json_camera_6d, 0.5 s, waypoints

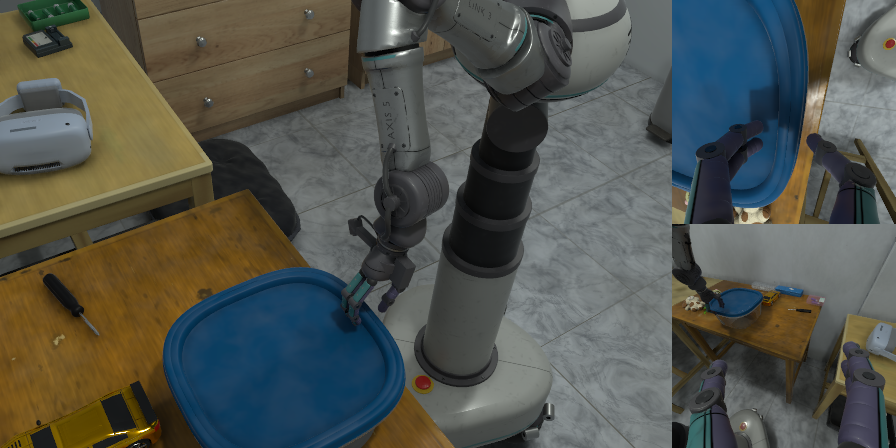R 39 -411 1041, -53 80 -28, -84 -43 33, 83, tips 0 -50 96, 8 49 97, -8 49 97. L 39 103 819, -24 79 56, 82 -15 56, 33, tips 0 23 96, 8 -21 97, -8 -21 97. Camera 760, 3 -73 -69
{"right": {"position": [0.039, -0.411, 1.041], "rotation": [-0.147, -0.406, -0.902, -0.838, -0.434, 0.332], "gripper": 0.083, "thumb": [0.000, -0.050, 0.096], "index": [0.008, 0.049, 0.097], "middle": [-0.008, 0.049, 0.097]}, "left": {"position": [0.039, 0.103, 0.819], "rotation": [-0.525, -0.594, 0.610, 0.817, -0.150, 0.557], "gripper": 0.033, "thumb": [0.000, 0.023, 0.096], "index": [0.008, -0.021, 0.097], "middle": [-0.008, -0.021, 0.097]}}

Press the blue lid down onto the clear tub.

{"right": {"position": [0.039, -0.411, 1.041], "rotation": [-0.147, -0.406, -0.902, -0.838, -0.434, 0.332], "gripper": 0.083, "thumb": [0.000, -0.050, 0.096], "index": [0.008, 0.049, 0.097], "middle": [-0.008, 0.049, 0.097]}, "left": {"position": [0.044, 0.087, 0.808], "rotation": [-0.524, -0.600, 0.605, 0.816, -0.149, 0.559], "gripper": 0.032, "thumb": [0.000, 0.022, 0.096], "index": [0.008, -0.021, 0.097], "middle": [-0.008, -0.021, 0.097]}}
